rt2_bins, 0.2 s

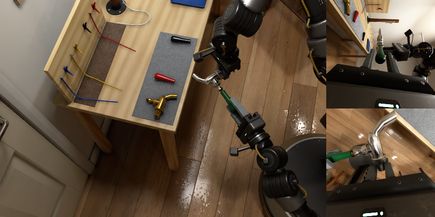R 324 -460 162, 0 7 -100, 1 -100 -7, 20. L 365 -345 167, 2 -100 0, -19 0 98, 34. Camera 711 6 1231, -13 -39 -91, -87 48 -8

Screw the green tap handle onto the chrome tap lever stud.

0 128 128 128 128 128 128 255 128 128 128 128 172 128 255
